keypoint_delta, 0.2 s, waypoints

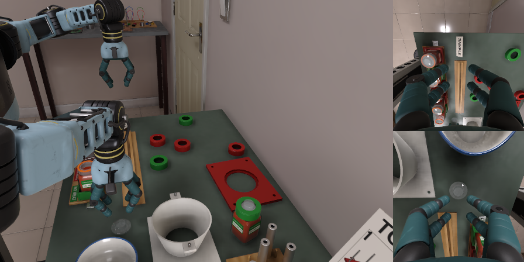R -169 477 481, 0 100 0, -97 0 -24, 29, tips 19 -23 131, 19 22 131, -19 23 131, -19 -23 131. L -256 351 917, 0 100 0, 97 0 25, 34, tips 19 25 131, 19 -25 131, -19 -25 131, -19 25 131. Base. Camera 538, 1 51 86, 100 -2 0

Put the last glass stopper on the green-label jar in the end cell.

R501517501504501500495501498t500500500i500500500m500500500r500500500 L500500500504500501496500499t500500500m500500500r500500500 B500500500
